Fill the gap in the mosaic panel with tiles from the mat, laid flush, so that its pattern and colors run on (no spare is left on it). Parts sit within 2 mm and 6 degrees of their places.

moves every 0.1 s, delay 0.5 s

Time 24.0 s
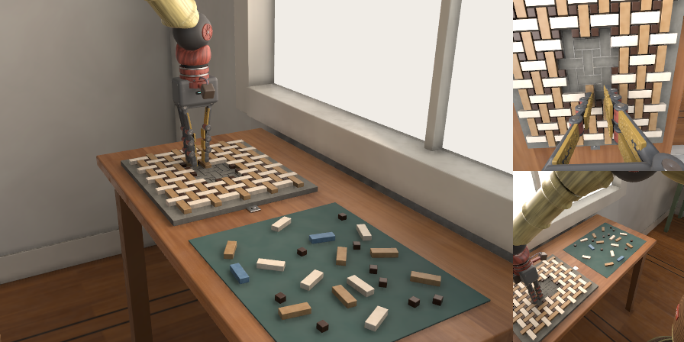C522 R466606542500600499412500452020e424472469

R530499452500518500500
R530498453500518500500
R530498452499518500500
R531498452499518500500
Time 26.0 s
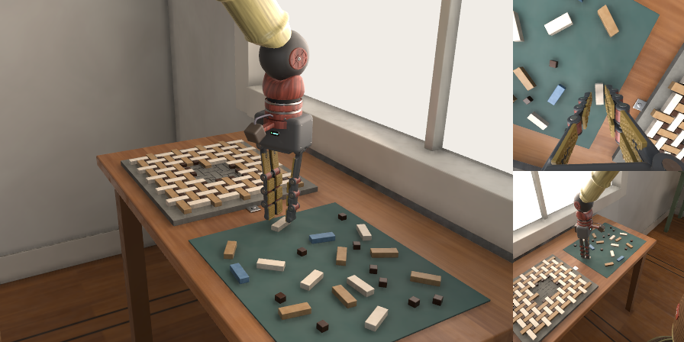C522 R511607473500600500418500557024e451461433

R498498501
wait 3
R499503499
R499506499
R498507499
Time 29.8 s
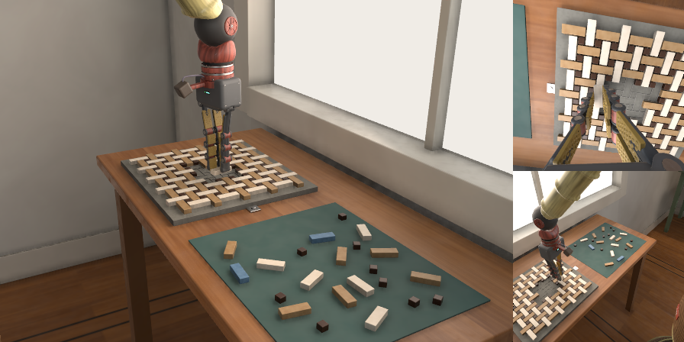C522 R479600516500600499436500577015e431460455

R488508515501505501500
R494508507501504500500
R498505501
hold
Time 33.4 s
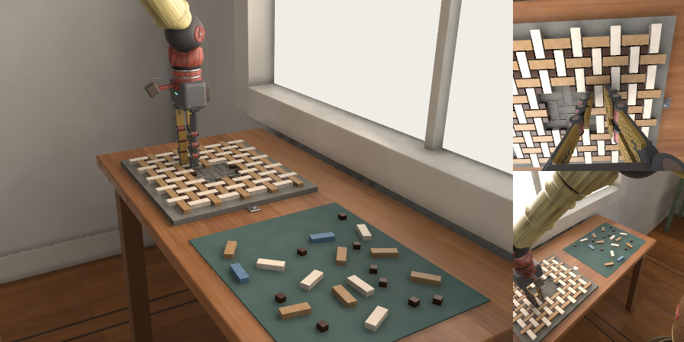C522 R462607540500600500451500587020e422470468

hold
hold
R501492497500499500504
R502484492500497500500
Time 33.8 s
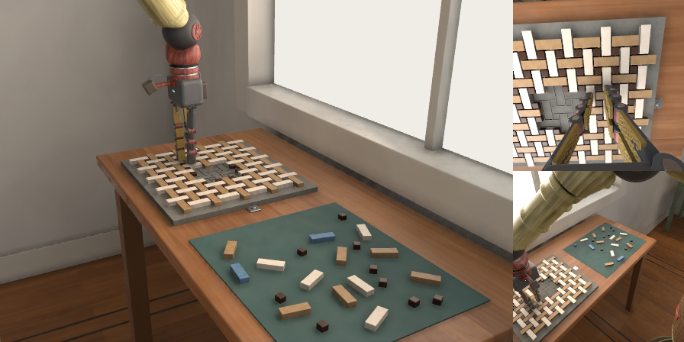C522 R460607543500600500451500587020e421471470

R506480480500494500500
R509483467500491500500
R512489457500489500500
R514494452500488500500
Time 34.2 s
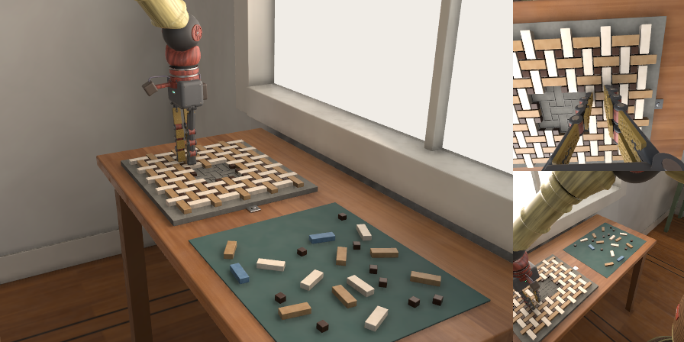C522 R460607543500600500451500587020e421472470

R515498451500487500500
R515499452499487500500
R514499451499487500500
R514498451499488500500
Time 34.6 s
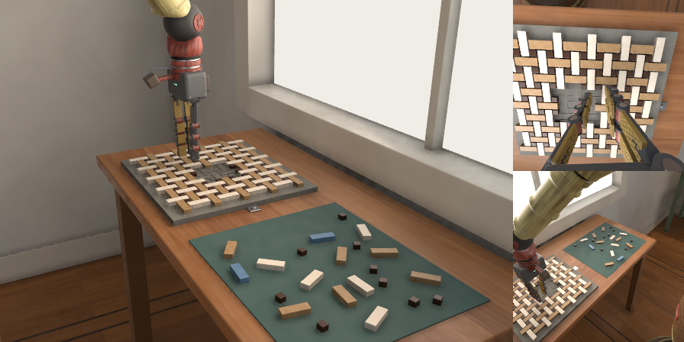C522 R463601533500600500442500581024e421464465

R514498451499488500500
R515498451499488500500
R515499451499488500500
R515498452499487500500
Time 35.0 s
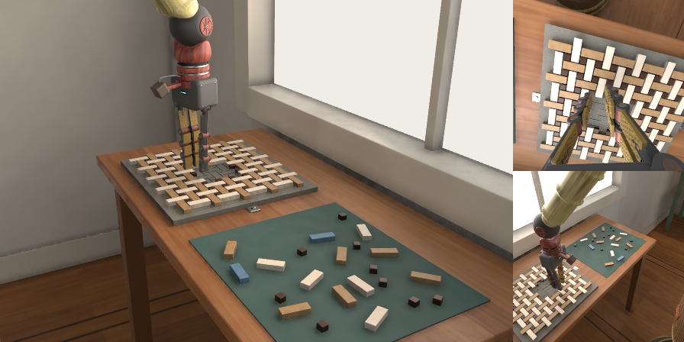C522 R469600513500600501427500569024e425456454

R514498452499487500500
R514498451500488500500
R514499451500488499500
R514500452499488499500
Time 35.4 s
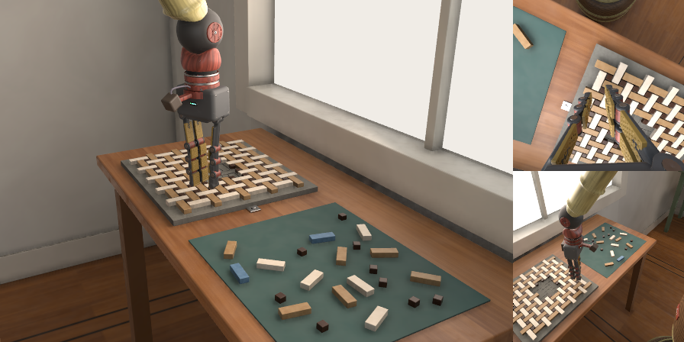C522 R476600492500600500416499554024e429450444

R513502456499488500500
R511505461499488500500
R509509471499488499500
R506512480499489499500
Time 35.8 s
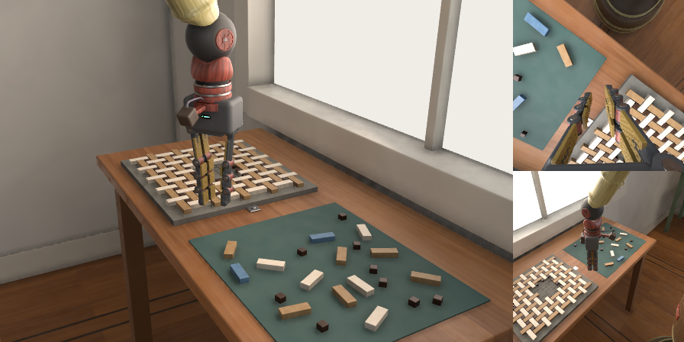C522 R482600471499600501407499537024e434446433

R502511489499492500500
R500508497499496500500
R499503500
R499500500
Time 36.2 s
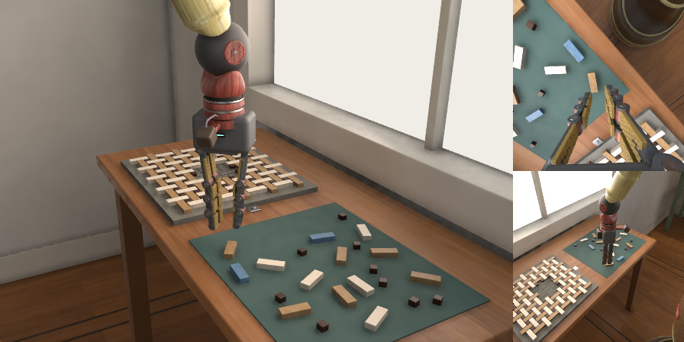C522 R488602453499600501402499520024e438445423

hold
hold
hold
hold
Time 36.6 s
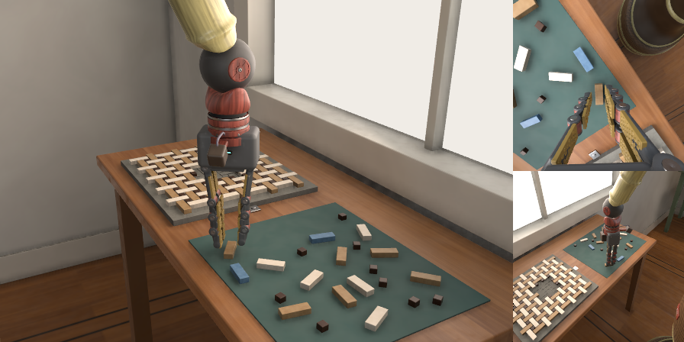C522 R489607449499600500401499510024e442448422

R499498501
hold
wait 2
R498503500
R498506500
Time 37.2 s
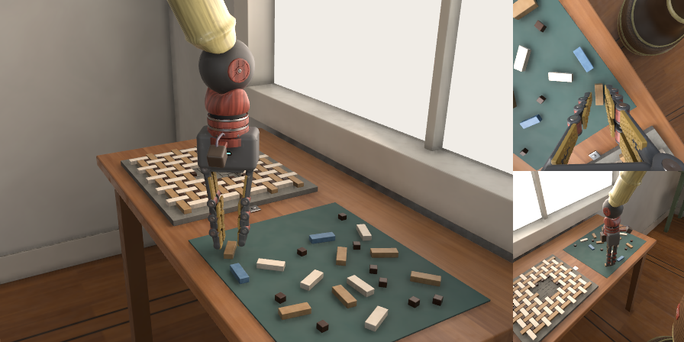C522 R489607449499600500401499510024e442448422

R498507500
R499504500
R498502499
hold
hold
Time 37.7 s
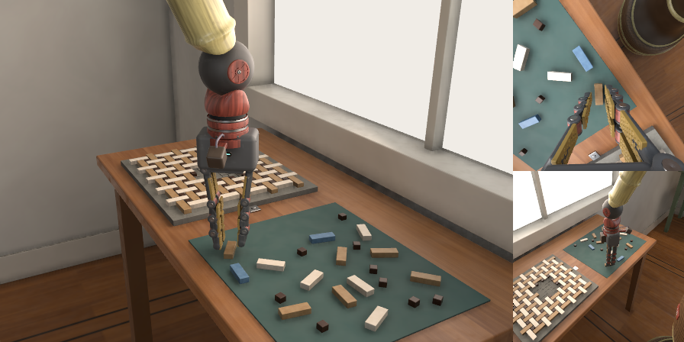C522 R489608450499600500401500510024e442449422

R499499500500500500488
hold
hold
Re505498503
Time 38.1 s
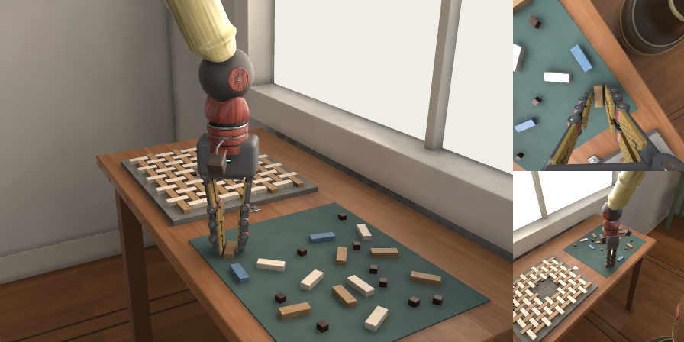C522 R489610450499600500401500510024e443450423

hold
hold
hold
hold
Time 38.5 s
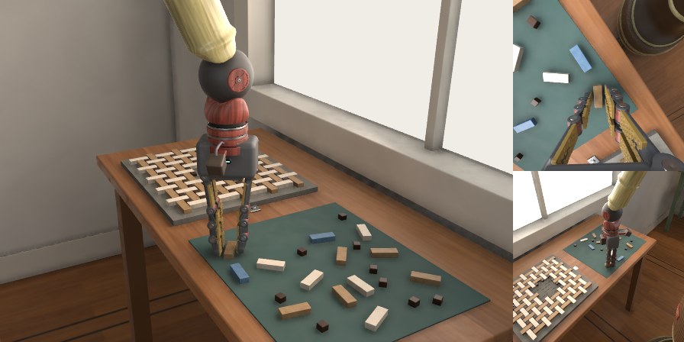C522 R489611450499600499401499510024e443451423

hold
hold
R499490500500499499500
R499481503500498499500
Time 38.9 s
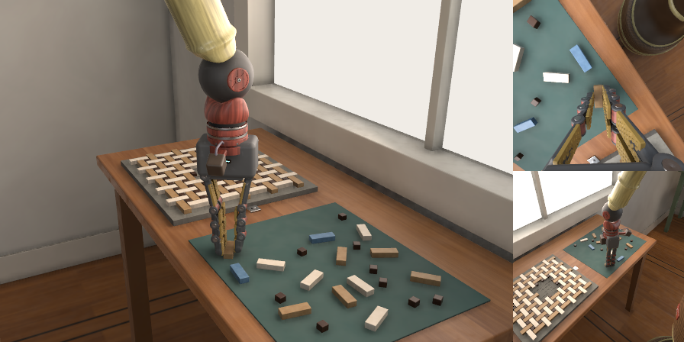C522 R489611450499600500401499510015e444450423

R498476514500495500500
R496477527500493501500
R495483542500492500500
R494490552500491500500
R494496555500491500500
R494497555501492500500
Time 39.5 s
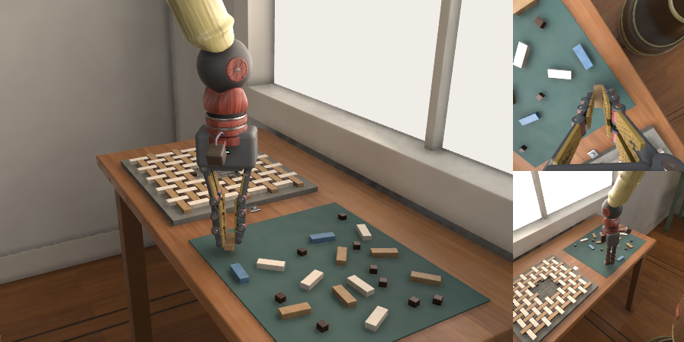C522 R489607451500600500400500509015e442447423

R494498554501492500500
R495498554501491500500
R494498554501491500500
R494498554501491500500
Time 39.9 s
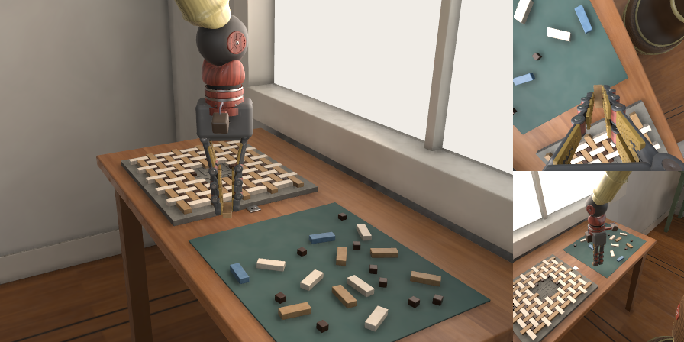C522 R487600470500600499400500495015e437446430

R494498554501491500500
R495499554501491500500
R495499553501491500500
R495499551501491500500
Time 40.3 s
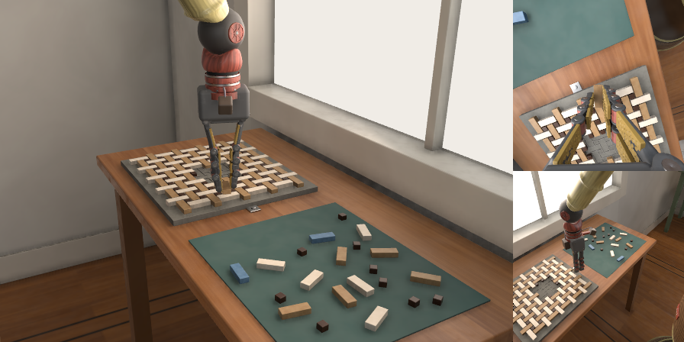C522 R485600491500600499401500484015e435452442

R495500545501492500500
R496503537501492500500
R497506527502491500500
R499508518502492500500
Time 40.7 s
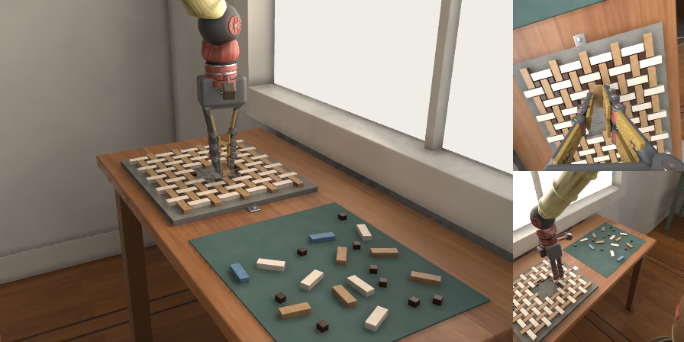C522 R482600518500600499405499469015e432460454

R499507509501495500500
R500505503501497500500
R500502499
hold
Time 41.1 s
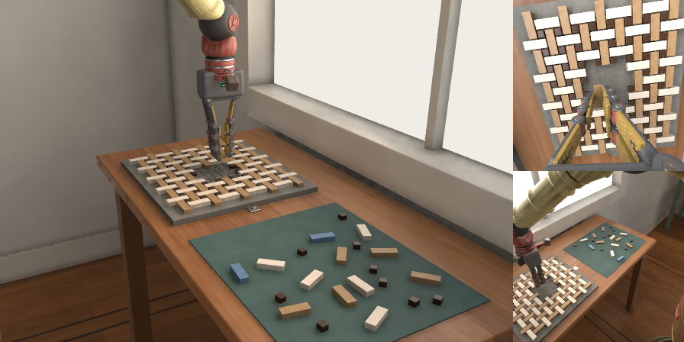C522 R480602537500600498410499457015e431471465

hold
hold
hold
hold
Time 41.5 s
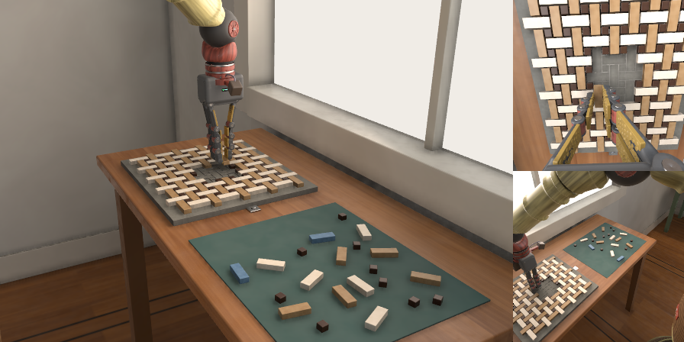C522 R479605541500600499413499451015e431477468

R500498498
R500498497
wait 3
R500500499
R500502499
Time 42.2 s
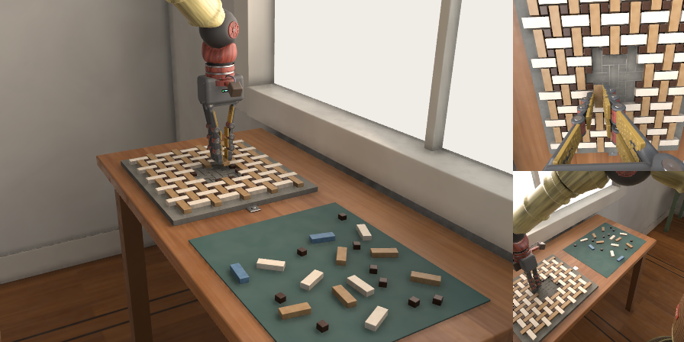C522 R479606541500600500413500451015e431477468

R500503499
R500502499500500500505
hold
hold
R500498498
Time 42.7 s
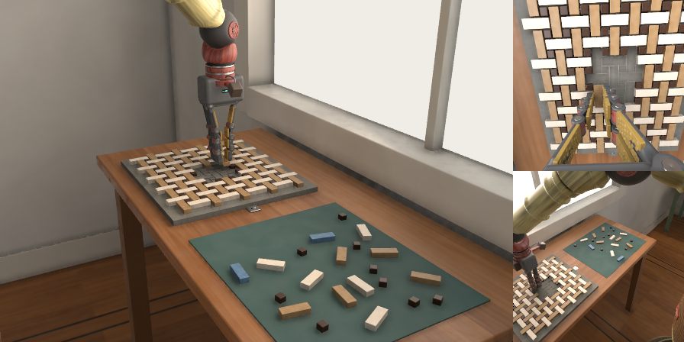C522 R479606541500600500413500451015e431477468

hold
hold
hold
hold
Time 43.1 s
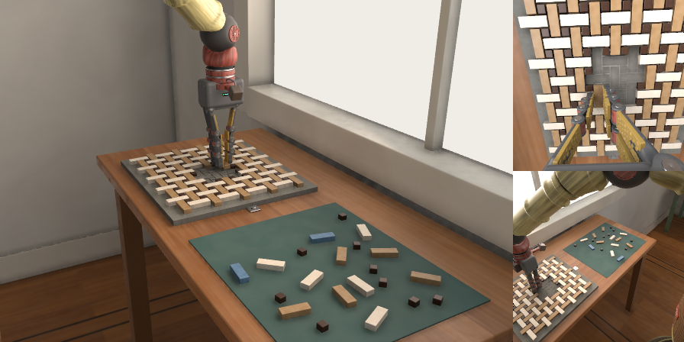C522 R479607541500600499413499451015e431478468

R495496496
R490494493
R491495494
R495499496
R498502497
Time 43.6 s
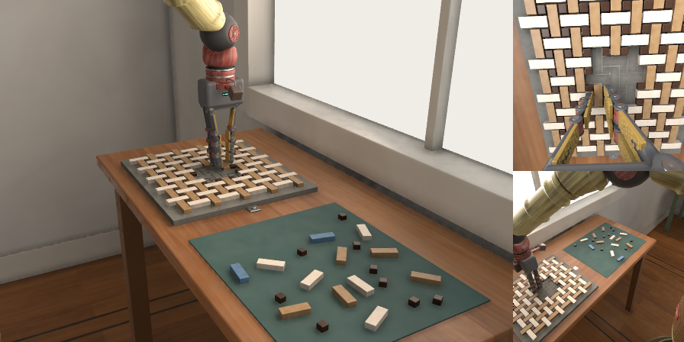C522 R479607541500600500413499451020e431478468

R500503498
R500501498
hold
hold
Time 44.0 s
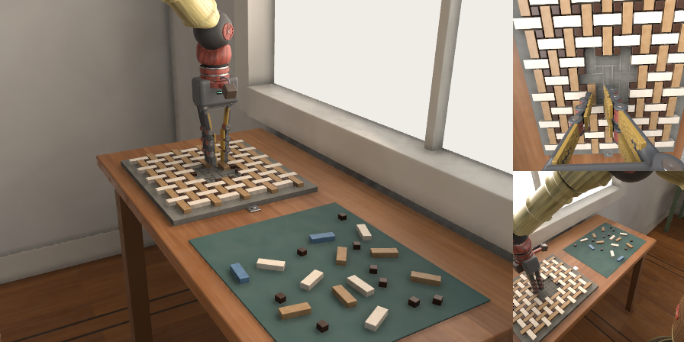C522 R476606539500600500413500451020e429475467

R501492497500501500504
R504484494
R514480485500503500500
R523483474500504500500
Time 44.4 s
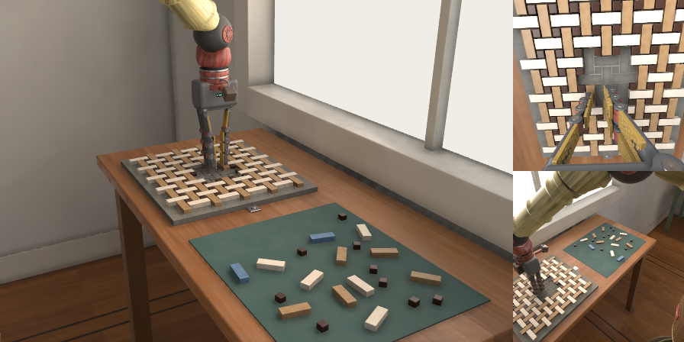C522 R476607539500600500413499451020e430475467

R531489466500505500500
R536494462500505500500
R537497461500505500500
R536498461500505500500
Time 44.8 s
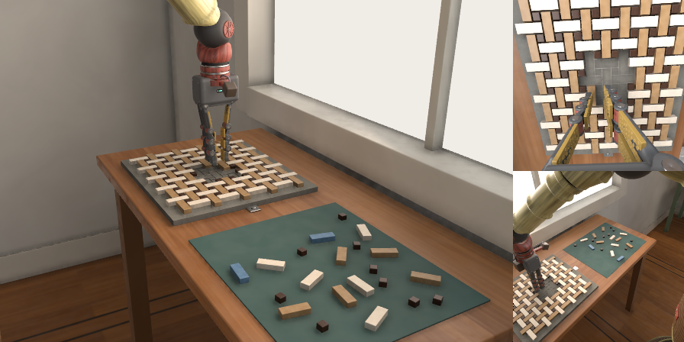C522 R478604538500600500412500452021e430473466

R536498461500506500500
R536498460500506499500
R537498460499505499500
R537498461499505500500
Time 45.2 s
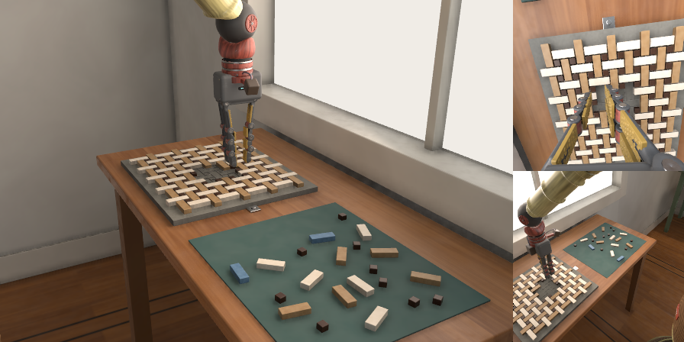C522 R492600523500600500409500459024e436468459

R536499461500506500500
R536499461500506499500
R536498461500505499500
R535497461500505500500
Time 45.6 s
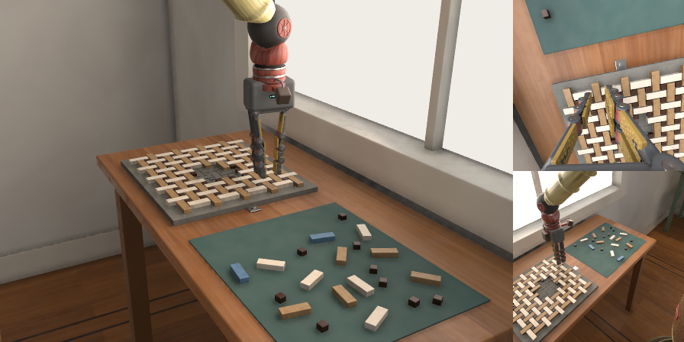C522 R505600509500600500406500465024e444467450

R535498461499505500500
R535500462499505499500
R532502466500505499500
R527504471500505499500
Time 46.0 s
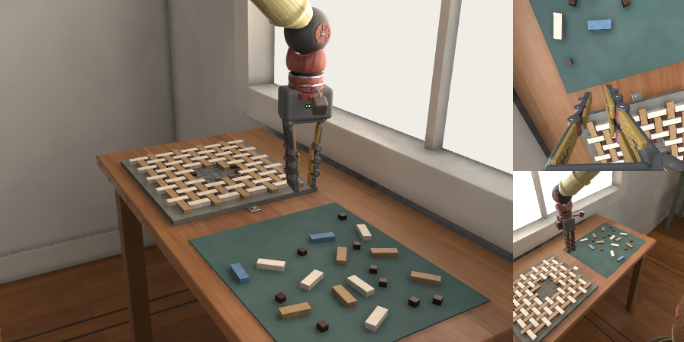C522 R524600490500600500403500474024e453469441

R519508478499505499500
R512512485499505499500
R505512492500504499500
R501507498
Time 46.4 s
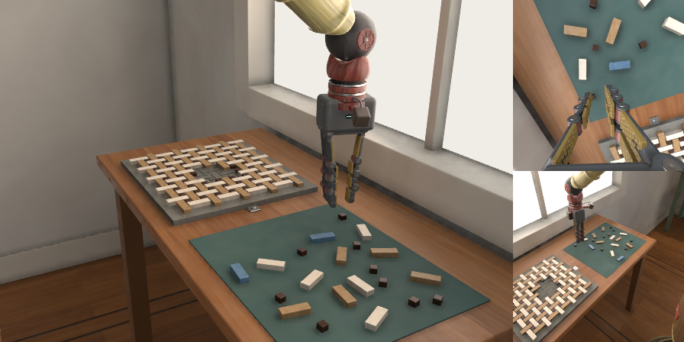C522 R540601474499600500402499481024e461473432

R498503500
hold
hold
hold
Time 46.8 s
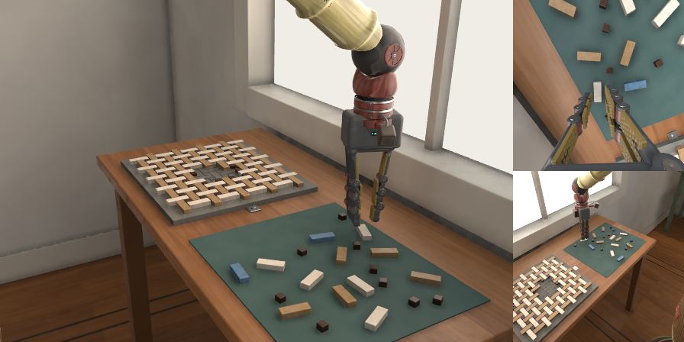C522 R548606465499600500401499489024e467479427

hold
R498498501
R497498501
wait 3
R499501500
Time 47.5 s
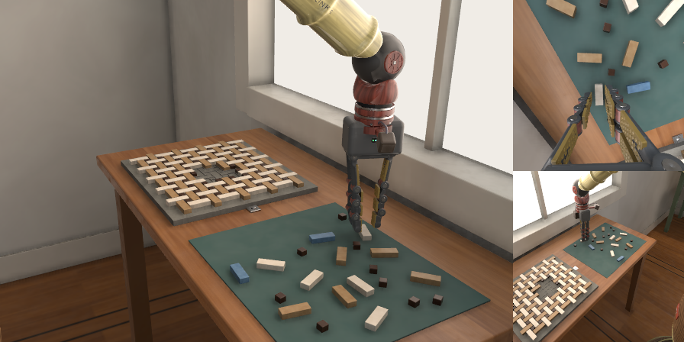C522 R548607465500600500401500490024e468480427

R499505500
R499506500
R499504500
R498501500
hold
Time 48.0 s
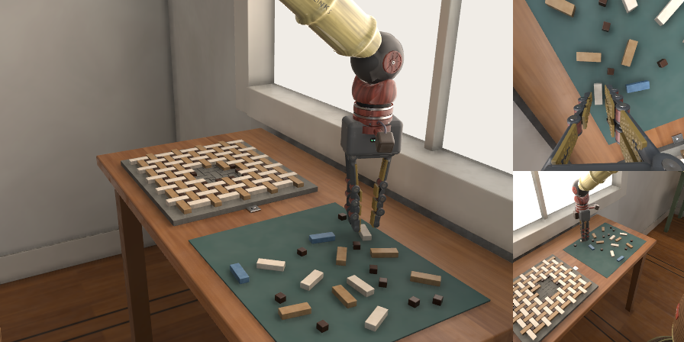C522 R548607465500600500401500490024e467480427

hold
hold
R499499499500500500488
hold
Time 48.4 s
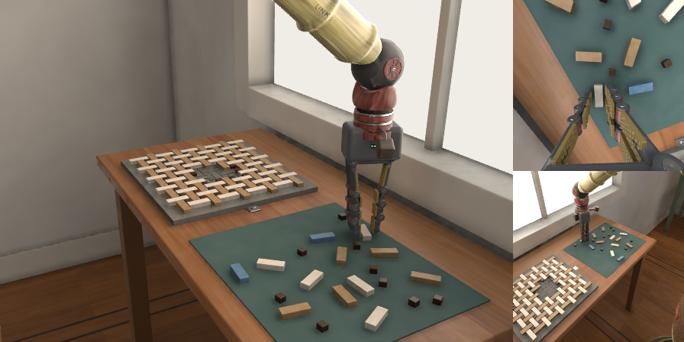C522 R548610466500600500401500490024e468482427

R499498500
hold
hold
hold
hold
